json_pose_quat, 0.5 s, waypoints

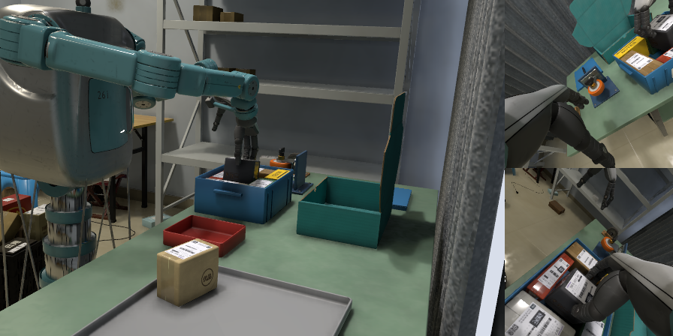R 479 107 938, -3 -16 -99, 16 97 -17, 52, tips 15 13 124, 21 80 125, 4 80 125. L 360 415 972, 0 0 -100, -100 0 0, 96, tips 15 12 123, 21 -106 124, 4 -106 125. Base. Camera 779 -1197 1229, -20 95 -23, 97 22 5
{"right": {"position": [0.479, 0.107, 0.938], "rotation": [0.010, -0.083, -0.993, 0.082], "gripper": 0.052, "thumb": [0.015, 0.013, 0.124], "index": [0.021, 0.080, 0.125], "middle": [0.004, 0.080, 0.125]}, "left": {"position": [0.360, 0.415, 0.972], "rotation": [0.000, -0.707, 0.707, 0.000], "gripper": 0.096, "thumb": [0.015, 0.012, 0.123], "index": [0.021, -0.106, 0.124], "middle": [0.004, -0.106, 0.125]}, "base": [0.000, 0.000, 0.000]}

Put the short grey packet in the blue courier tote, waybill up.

{"right": {"position": [0.477, 0.104, 0.895], "rotation": [0.010, -0.082, -0.993, 0.083], "gripper": 0.037, "thumb": [0.016, 0.025, 0.123], "index": [0.020, 0.072, 0.124], "middle": [0.004, 0.075, 0.124]}, "left": {"position": [0.360, 0.414, 0.972]}}
